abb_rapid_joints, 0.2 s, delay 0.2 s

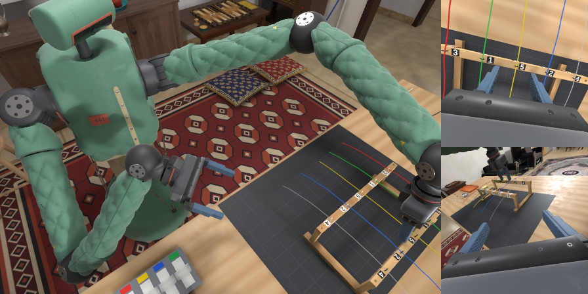R joints 53 5 -41 124 -150 81 24, 678 199 1035, 62 72 -31, 76 -66 0, 110. L joints -53 132 45 70 -67 71 21, 948 572 980, 24 4 -97, 16 -99 0, 60. Torso joints 457. Camera 960 50 1586, -58 29 -76, 46 89 -1
T_ROB_R: MoveAbsJ [53.0,4.5,-41.2,123.8,-150.2,80.6,24.5], vmax, fine, tool0;
T_ROB_R: g_MoveTo 110.0;
T_ROB_L: MoveAbsJ [-52.6,132.2,44.7,70.3,-67.4,70.6,21.5], vmax, fine, tool0;
T_ROB_L: g_MoveTo 60.1;
Set_torso [456.9];

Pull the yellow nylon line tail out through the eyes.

T_ROB_L: MoveAbsJ [-47.3,131.9,43.8,72.1,-67.6,73.7,22.2], vmax, fine, tool0;
